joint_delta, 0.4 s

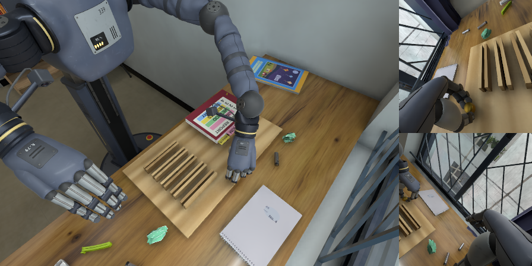R joints 85 94 -71 129 -106 61 -145, 460 -370 265, 18 1 -98, 98 8 18, 96, tips 15 -12 123, 21 106 124, 4 106 125, -13 107 122, -28 104 102. L joints 83 1 -110 48 124 -39 -41, 629 -93 25, 0 0 -100, -30 95 0, 13, tips 15 -31 125, 24 -61 125, 7 -57 125, -9 -40 60, -21 -39 55. Torso joints 709. Camera 714 -414 630, -33 53 -78, 87 50 -3

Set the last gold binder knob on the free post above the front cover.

R503499503498504505498500 L558516482548523493531488t502481494i499509497m499507496r499499497l500499498 T497
